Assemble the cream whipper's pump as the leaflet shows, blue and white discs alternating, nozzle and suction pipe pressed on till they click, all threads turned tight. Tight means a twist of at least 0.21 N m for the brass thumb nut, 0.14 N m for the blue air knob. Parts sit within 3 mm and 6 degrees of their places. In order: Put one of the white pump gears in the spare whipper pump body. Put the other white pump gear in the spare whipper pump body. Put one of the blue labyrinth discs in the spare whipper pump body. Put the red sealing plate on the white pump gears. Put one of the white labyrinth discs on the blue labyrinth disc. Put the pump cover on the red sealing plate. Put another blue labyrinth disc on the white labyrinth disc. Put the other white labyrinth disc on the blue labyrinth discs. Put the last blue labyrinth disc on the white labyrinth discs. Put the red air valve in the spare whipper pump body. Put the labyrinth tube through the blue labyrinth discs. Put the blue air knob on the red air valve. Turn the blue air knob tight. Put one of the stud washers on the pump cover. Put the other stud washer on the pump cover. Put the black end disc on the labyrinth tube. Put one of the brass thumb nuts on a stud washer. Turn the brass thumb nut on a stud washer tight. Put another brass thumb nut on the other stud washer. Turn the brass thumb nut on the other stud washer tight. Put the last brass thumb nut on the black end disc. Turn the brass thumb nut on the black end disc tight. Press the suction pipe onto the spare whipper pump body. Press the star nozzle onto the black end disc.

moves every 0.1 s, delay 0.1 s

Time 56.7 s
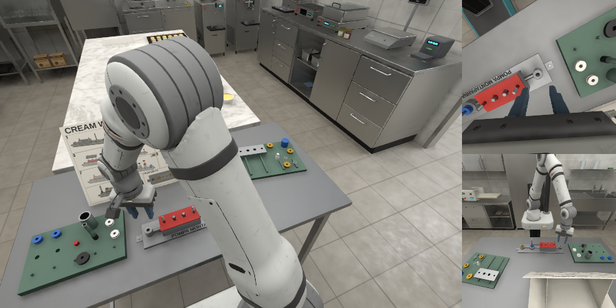C543 R434655344500600500400500494038e486529305

R487502497500481500500
R487501497500481500500
R487501497500481500500
R487502497500481500500
R488502497500481500500
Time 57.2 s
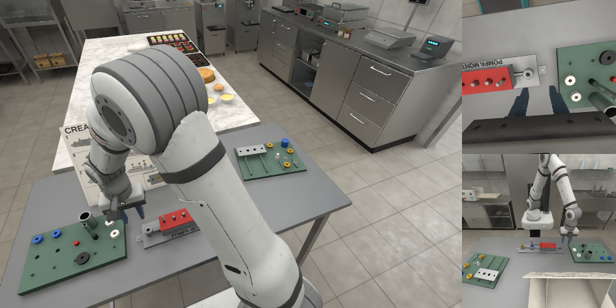C543 R427656342500600500408500461038e481531305

R489502497500481500500
R489502497500481500500
R489502497500481500500
R490502497500481500500
R490502498500481500500
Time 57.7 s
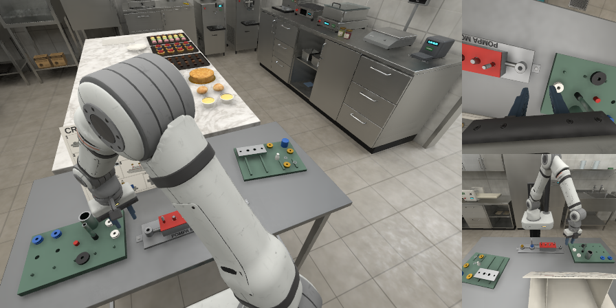C543 R421657341500600500427501432038e478533305

R491502498500481500500
R491502498500481500500
R491502498500481501500
R491503498500481501500
R487506496500484500500
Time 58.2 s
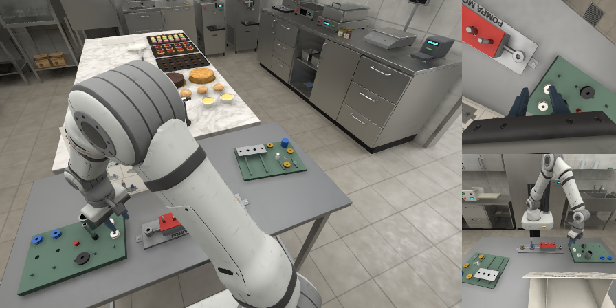C543 R416658340500600500455500411038e475535306

R482509495500489500500
R483514496500494500500
R490516498
R496511499
hold
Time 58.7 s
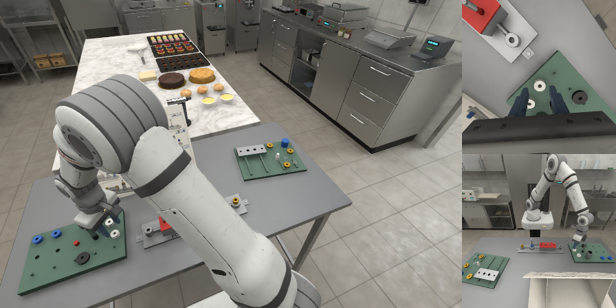C543 R410665338500600500468500405038e468540307

hold
R500499500
R500501500
R500508500
R500516500
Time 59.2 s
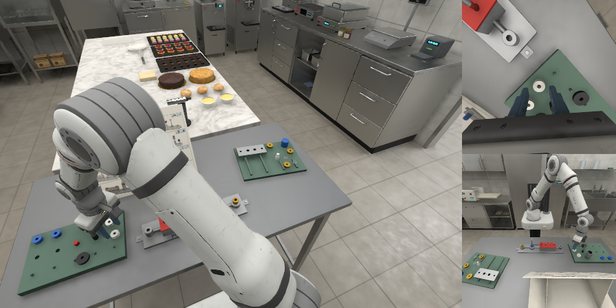C543 R410666338500600500468500405038e468541307

R499518500
R500515500
R500508500
hold
hold
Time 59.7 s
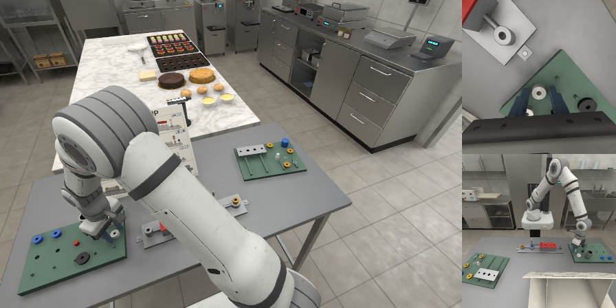C543 R409672338500600500468500405038e465544309

R500500500500500500480
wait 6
R500499500500500500492
hold
hold
hold
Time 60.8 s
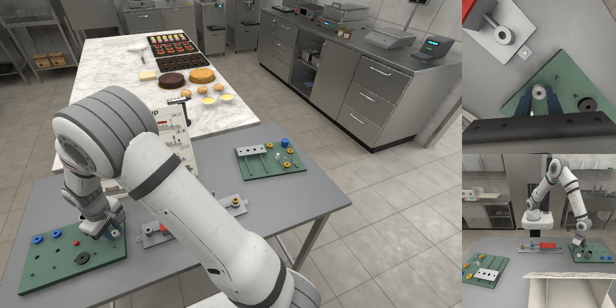C543 R409672338500600500468500405024e465544309

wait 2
R500494500
R502487500
R513478503500501500500
R525473507500503500500
R535473510499509500500
R541478512499515499500
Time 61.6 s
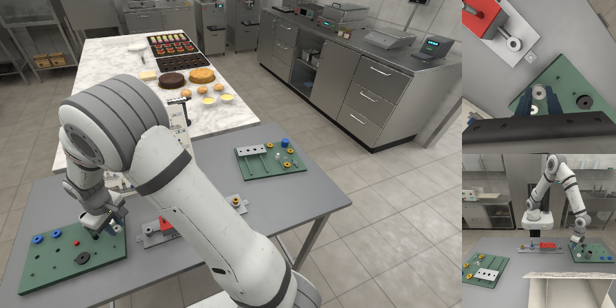C543 R416663340499600500465500406024e474536307

R546482514500518499500
R550484515501518500500
R552484515500517500500
R552484515500516499500
R552484515500516499500
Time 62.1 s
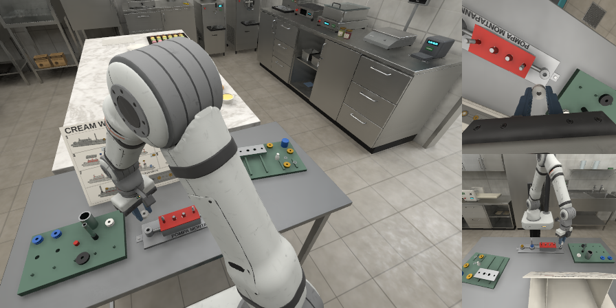C543 R441654347499600500438499422024e492526306

R552484515500516499500
R552484515500516499500
R552484516500517499500
R552484515500517500500
R550485515500517500500
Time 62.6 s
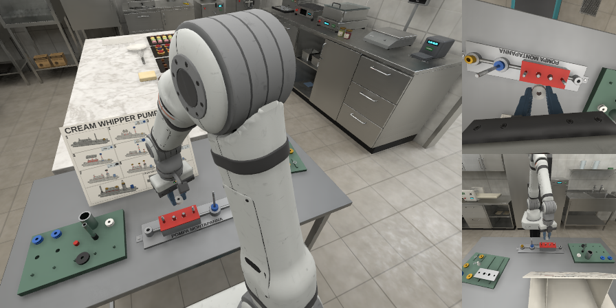C543 R468645355500600500417499444024e509520301

R545488513500516499500
R538492512500514499500
R529497509500509499500
R520502506
R510506504
